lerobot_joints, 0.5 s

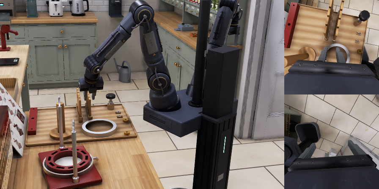R joints 51 -5 -13 90 -10 76 -63, 182 -567 1166, 0 0 -100, 0 -100 0, 110. L joints 50 1 -13 119 28 44 -108, 281 452 1030, 43 -18 -88, -39 -92 0, 28. Torso joints 590. Base. Camera -1135 1437 1704, 68 -64 -36, -68 -73 3
{"right_j1.pos": 50.7, "right_j2.pos": -4.5, "right_j3.pos": -12.8, "right_j4.pos": 90.4, "right_j5.pos": -10.1, "right_j6.pos": 76.1, "right_j7.pos": -62.8, "right_grip.pos": 100, "left_j1.pos": 50.5, "left_j2.pos": 0.8, "left_j3.pos": -12.6, "left_j4.pos": 119.4, "left_j5.pos": 28.1, "left_j6.pos": 43.9, "left_j7.pos": -108.4, "left_grip.pos": 26, "t1.pos": 590.0, "forward.pos": 0.0, "left.pos": 0.0, "turn_left.pos": 0.0}

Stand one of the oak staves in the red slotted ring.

{"right_j1.pos": 50.7, "right_j2.pos": -4.5, "right_j3.pos": -12.8, "right_j4.pos": 90.4, "right_j5.pos": -10.1, "right_j6.pos": 76.2, "right_j7.pos": -62.8, "right_grip.pos": 100, "left_j1.pos": 43.6, "left_j2.pos": 4.9, "left_j3.pos": -6.4, "left_j4.pos": 119.5, "left_j5.pos": 32.5, "left_j6.pos": 39.6, "left_j7.pos": -107.2, "left_grip.pos": 26, "t1.pos": 590.0, "forward.pos": 0.0, "left.pos": 0.0, "turn_left.pos": 0.0}
